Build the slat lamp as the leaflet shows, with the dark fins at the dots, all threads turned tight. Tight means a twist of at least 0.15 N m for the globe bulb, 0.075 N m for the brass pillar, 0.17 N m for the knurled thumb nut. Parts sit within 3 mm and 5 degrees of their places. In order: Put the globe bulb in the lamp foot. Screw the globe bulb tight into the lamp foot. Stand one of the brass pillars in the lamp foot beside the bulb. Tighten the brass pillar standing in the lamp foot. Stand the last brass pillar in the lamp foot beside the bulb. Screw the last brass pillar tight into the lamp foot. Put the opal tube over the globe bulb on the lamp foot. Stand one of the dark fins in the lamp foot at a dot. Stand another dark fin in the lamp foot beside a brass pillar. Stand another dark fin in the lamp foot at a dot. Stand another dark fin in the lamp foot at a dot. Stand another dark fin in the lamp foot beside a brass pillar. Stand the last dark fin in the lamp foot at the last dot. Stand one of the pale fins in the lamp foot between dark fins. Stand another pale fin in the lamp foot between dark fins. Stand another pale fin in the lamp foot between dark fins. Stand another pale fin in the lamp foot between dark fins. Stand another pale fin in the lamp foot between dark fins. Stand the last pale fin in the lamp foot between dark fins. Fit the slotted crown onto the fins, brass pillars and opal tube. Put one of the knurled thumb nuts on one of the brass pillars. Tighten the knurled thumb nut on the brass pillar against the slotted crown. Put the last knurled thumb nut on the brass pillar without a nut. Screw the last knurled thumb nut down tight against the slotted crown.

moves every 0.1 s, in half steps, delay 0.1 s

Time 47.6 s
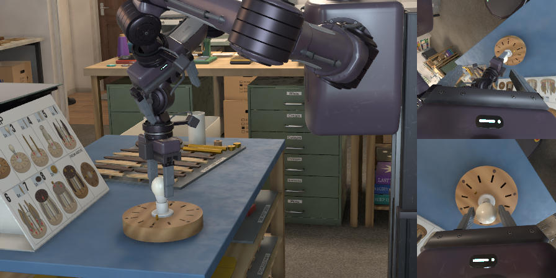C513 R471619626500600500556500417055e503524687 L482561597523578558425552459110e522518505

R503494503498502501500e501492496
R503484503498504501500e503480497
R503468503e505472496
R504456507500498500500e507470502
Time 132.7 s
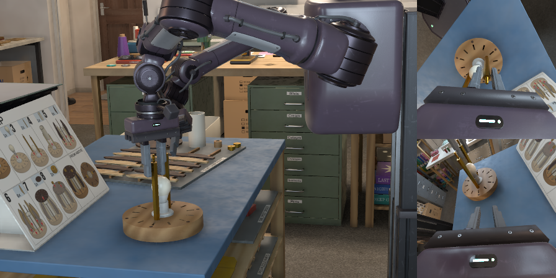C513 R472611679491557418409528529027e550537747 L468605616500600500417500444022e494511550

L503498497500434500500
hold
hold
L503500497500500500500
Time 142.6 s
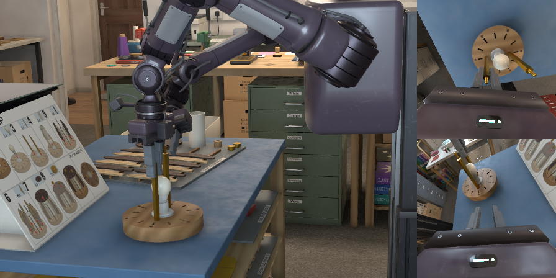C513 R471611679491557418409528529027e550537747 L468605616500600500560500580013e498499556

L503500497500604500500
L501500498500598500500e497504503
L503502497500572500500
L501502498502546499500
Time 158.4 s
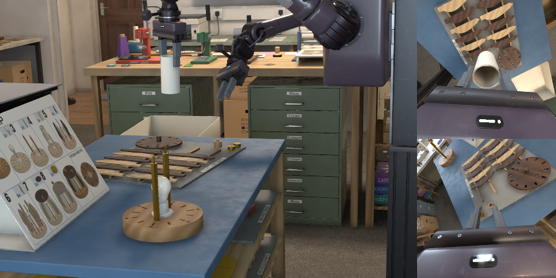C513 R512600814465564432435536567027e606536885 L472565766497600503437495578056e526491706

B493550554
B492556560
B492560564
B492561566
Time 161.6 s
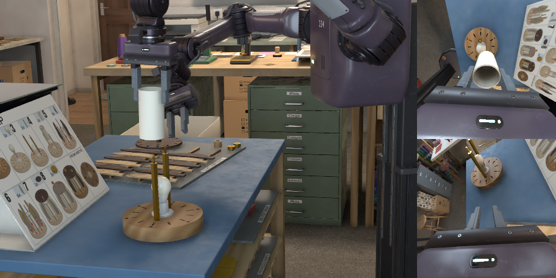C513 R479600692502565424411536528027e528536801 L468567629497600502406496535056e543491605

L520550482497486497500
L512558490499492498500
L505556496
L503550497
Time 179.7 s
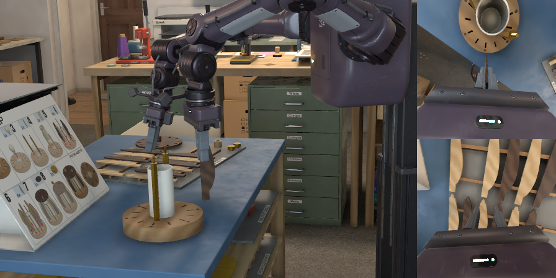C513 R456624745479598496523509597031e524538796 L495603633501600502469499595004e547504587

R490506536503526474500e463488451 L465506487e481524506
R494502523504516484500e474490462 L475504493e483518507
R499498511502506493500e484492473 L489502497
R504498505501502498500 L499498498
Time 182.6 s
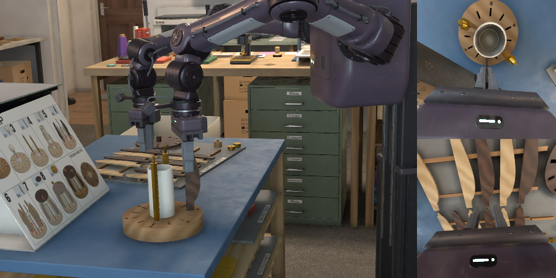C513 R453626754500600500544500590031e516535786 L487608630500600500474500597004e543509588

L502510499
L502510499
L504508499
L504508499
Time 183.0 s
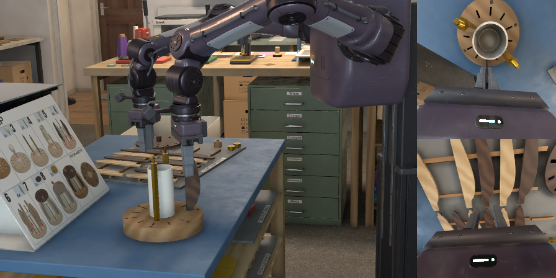C513 R453626754500600500544500590031e516535786 L487610630500600500474500597004e542510589

L502508499
L502508499
hold
hold
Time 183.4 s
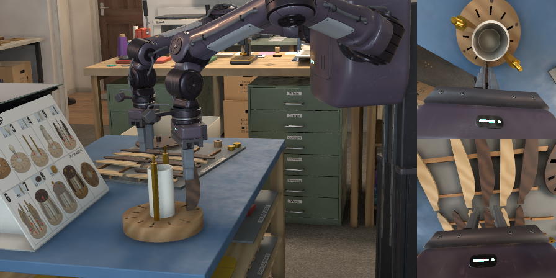C513 R453626754500600500544500590031e516535786 L487612630500600500474500597004e541511589

R502504499 L502502499500500500510
R501510498e492500488 L502502499500500500505
R500522500e490500486
R498532501501500502500e490508486
R500536500
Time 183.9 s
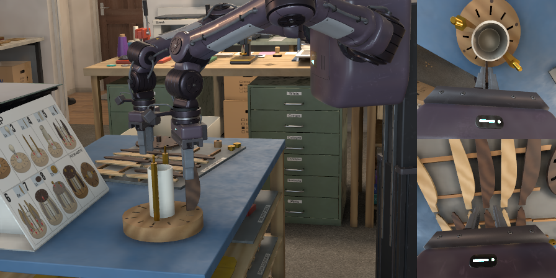C513 R453629754500600500544500590031e515535785 L487612630500600500474500597004e541511589

R502534499
R504522499
R504510499500500500469
R502502499
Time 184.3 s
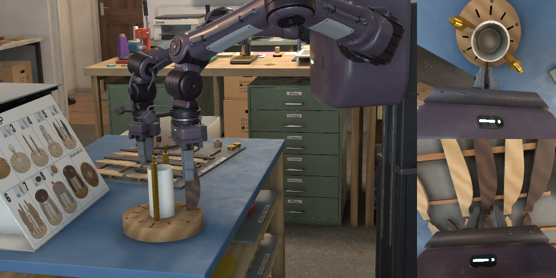C513 R452636754500600500544500590031e515538783 L487612630500600500474500597008e541511589

L504498499
hold
hold
R504498499
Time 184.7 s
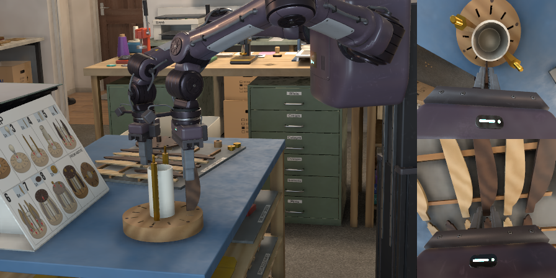C513 R452637754500600500544500590017e514538783 L487612630500600500474500597008e541511589

hold
R504492499 L509496502
R504484499 L518490503
R503472497499498502500 L531480507
R505462490499494504500 L545472512
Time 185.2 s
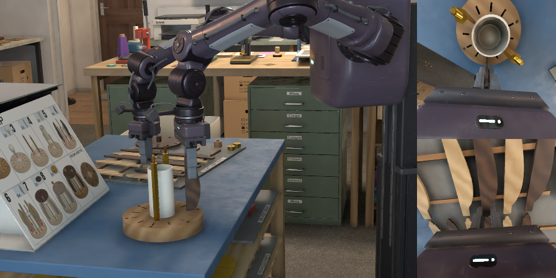C513 R452635754500600500544500590017e515537784 L489611631500600500474500597008e542511588

R512462478497482511500 L550472513
R517468466495470518500 L542474515502504499518
R520476455494460523500 L526470526506512500500
R522482448496456528500 L512468540513522500500e505486503
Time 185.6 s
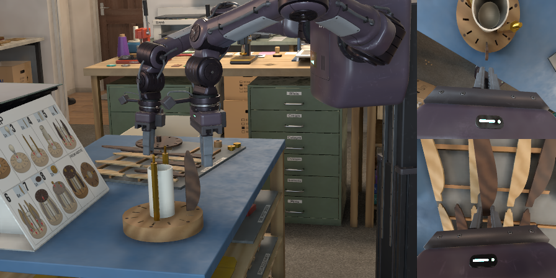C513 R455628748489599496527507596017e519534790 L498605634500600501476499597008e547508584

R523486443497454532500 L494460556521534500500e500486506
R523484443498454534500 L480454568528544502500e493492510
R523482443500456535500 L465456571530548504500
R523482443501458537500 L451460569531550506500
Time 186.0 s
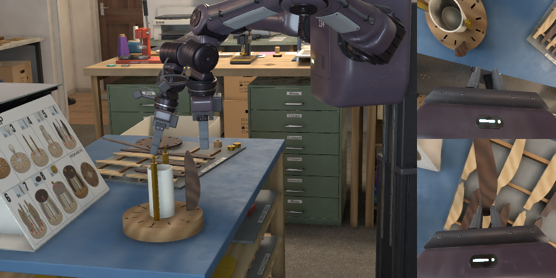C513 R459624736468594487490510599017e525533798 L495596647501598518504482598026e548506585

R523484443503460539500 L440464564531550507500
R523482443506462540500 L433468562533550507500
R525482443510462541500 L435470561535548506500
R525480443512464542500e501508504 L438472560535548506500
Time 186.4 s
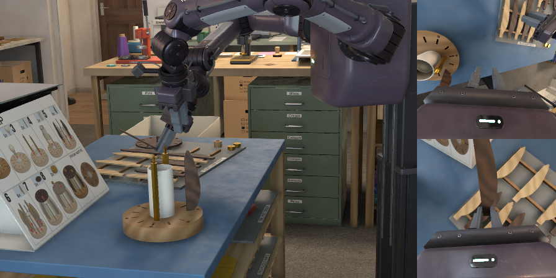C513 R464620723447582477459498591017e530534803 L481588662508591540541460582026e541506592

R527480442512466542500e499504496 L438478560535548506500
R525480445514468542500 L440484559535546506500
R523482451515474535500 L448488551533538507500
R520484461512480528500e490516493 L457492540527530507500
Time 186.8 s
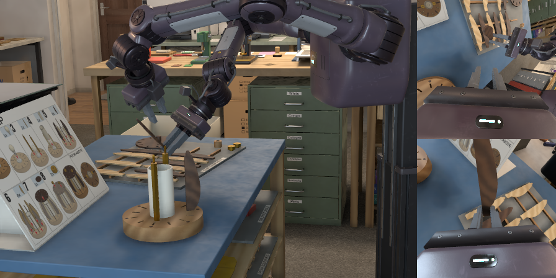C513 R469617711430565470442473577017e530536803 L467584675523579558568445549026e530510607

R515488473508488519500e494518493 L473496522518518505500
R510494485503494512500e495512497 L491498511509508503500
Re498508499 L499498502
hold
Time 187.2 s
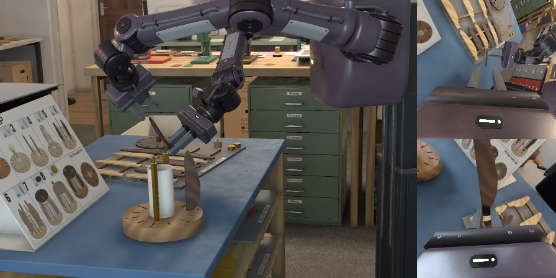C513 R472615706425558467440462570017e529539802 L461583680528572563575442533026e525516617

L503500497500500500500
hold
hold
hold
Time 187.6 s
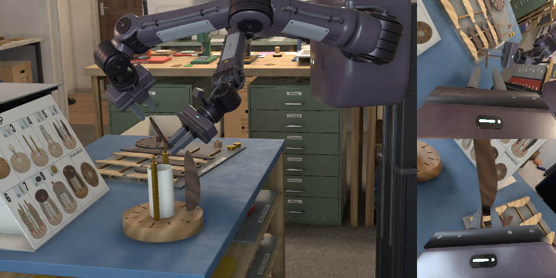C513 R472615706425558467440462570017e529539802 L461583680528572563575442533026e525516618

hold
hold
L505498496
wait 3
L505502503
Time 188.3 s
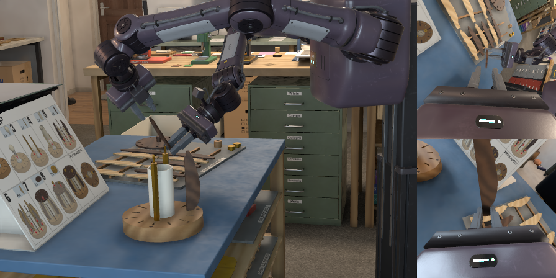C513 R472615706425558467440462570017e529539802 L461583680528572563575442533026e525516618

L508508506
L513520517
L516530527
L520538534
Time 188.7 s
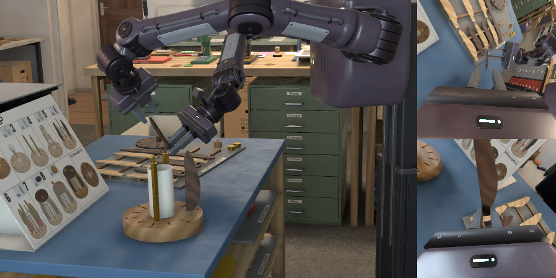C513 R472615706425558467440462570017e529539802 L463587683528572563574442533026e525517618

L521542536
L518538532
L516532527
L513520517
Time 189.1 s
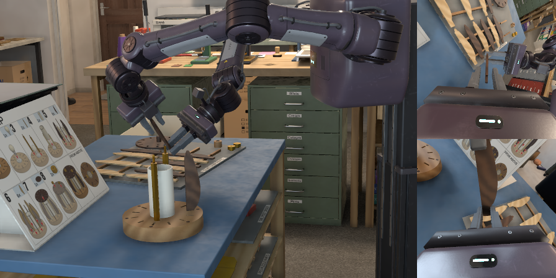C513 R472615706425558467440462570017e529539802 L466596691528572563575442533026e523522619

L509510508502500499474
L504504501
L504500499
hold
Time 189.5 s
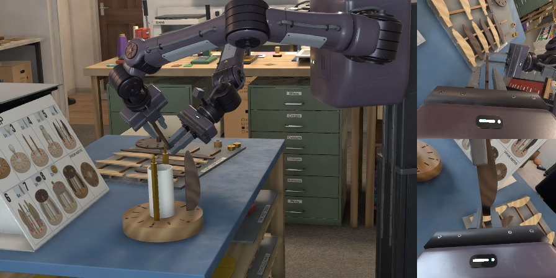C513 R472615706425558467440462570017e529539802 L467598693528572564574442533026e523524619

hold
hold
R502498499500500500514
hold
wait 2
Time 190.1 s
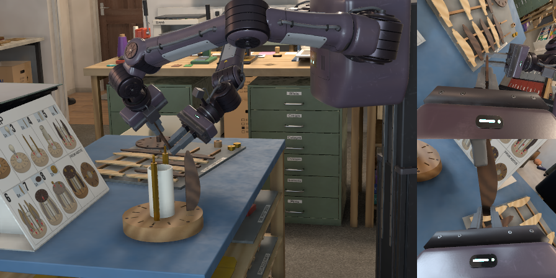C513 R472615706425558467440462570017e529539802 L467598693528572564574442533004e523524619

hold
hold
R504498499
R508494500
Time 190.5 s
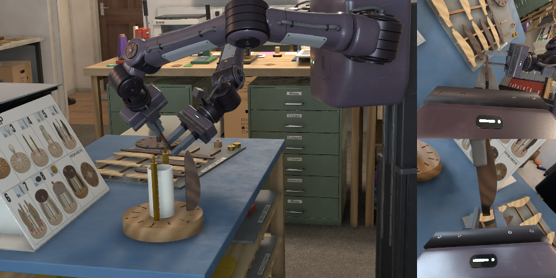C513 R472615706425558467440462570031e529539802 L467598693528572564574442533004e523524619

R516490504 L505498496501502502500
R523484514499502496500 L506496486502504506500
R527482528495506491500 L509492472503508512500
R518490547491512482500 L514486448506516519500
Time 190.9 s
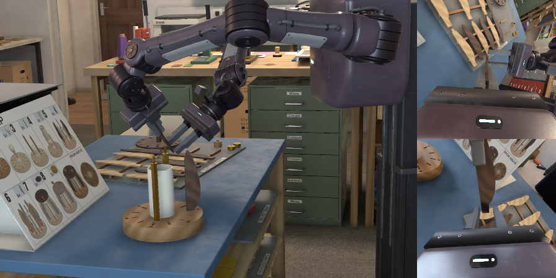C513 R474613708426559467440463571031e532539804 L467598692528572563576443531004e523523618

R502502564487520470500 L518482428508524527500
R490514578484530461500 L518478413510530533500
R484522586485536455500 L520476406510532535500
R482524589486540452500 L520476406509532537500
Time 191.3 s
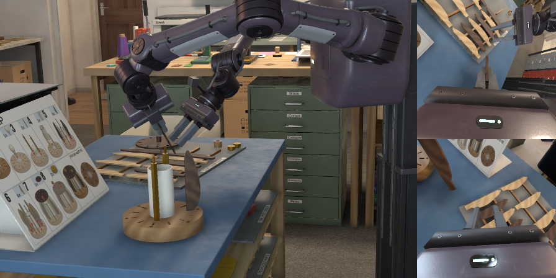C513 R475613722435570472446483582031e542537811 L470594677524574563590458514004e529517606

R480522589488542451500 L520478406509532537500
R482520589492544452500e480484489 L521480408506534534500e536478458
R484518586495546456500e470482484 L521484415501532533500e532486466
R484518586498548457500 L515500429488526529500e519480488
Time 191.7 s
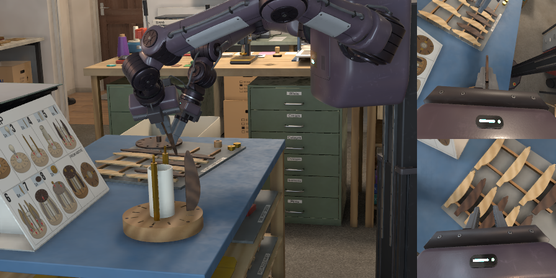C513 R471619742457588481473507596031e544534812 L474590657519576562598485489004e539509593

R484520586500550458500 L509518447471518523500e505478509
R482518587503550462500 L503538468452510520500e488482529
R483518584504550465500 L500554479439504518500e470492546
R487514575506546471500 L498552486436502517500e461502553
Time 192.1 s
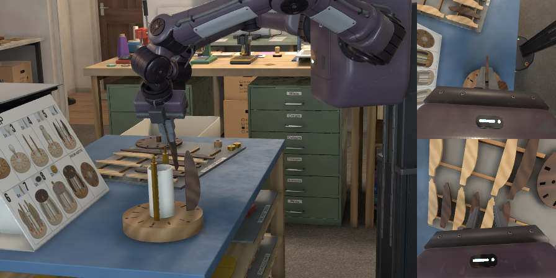C513 R466623761482598493514510599031e536532807 L476594644511590543597500475004e542504592

R490510559508536479500 L499544488444500514500e461508553
R496506537506524486500 L501530489462500511500e471510542
R499502517504512493500 L502516493477500507500e481510527
R501498504 L503506495
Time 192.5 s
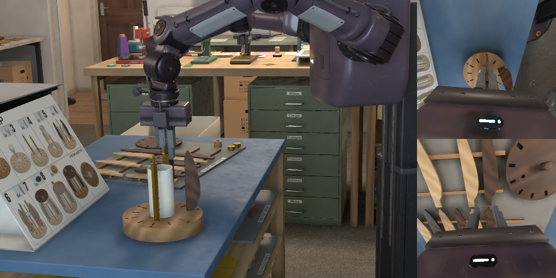C513 R463626775499600499542501591031e529532802 L475603642501600505597500474004e536505601

hold
L504500499
R502498499
hold
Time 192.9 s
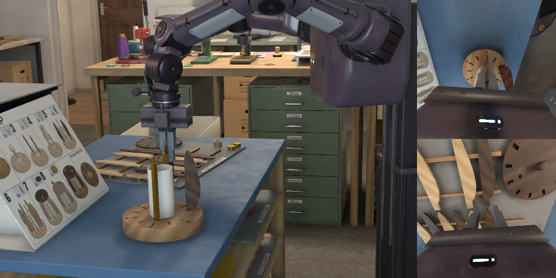C513 R463626775500600500543500590031e529532801 L475604641500600500597500474004e534506603

hold
hold
L502500499
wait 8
L503500497
L503502497
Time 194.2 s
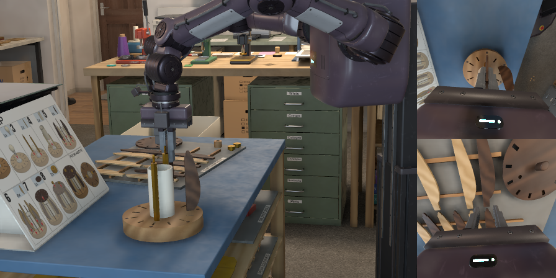C513 R463626775500600500543500590031e529532801 L475604641500600500597500474004e534506603

L505504496
L503506497
L503508497
L502508499
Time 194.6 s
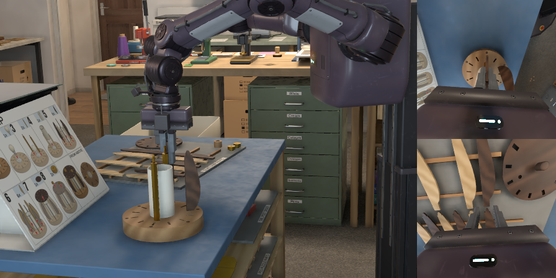C513 R463626775500600500543500590031e529532801 L475606641500600500597500474004e534506602

L502508499
L504508499
L504510499
L504508499
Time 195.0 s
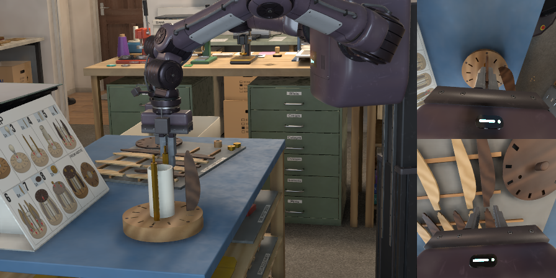C513 R463626775500600500543500590031e529532801 L475608641500600500597500474004e534507603

L504508499
L504508499
L504510499
L504510499
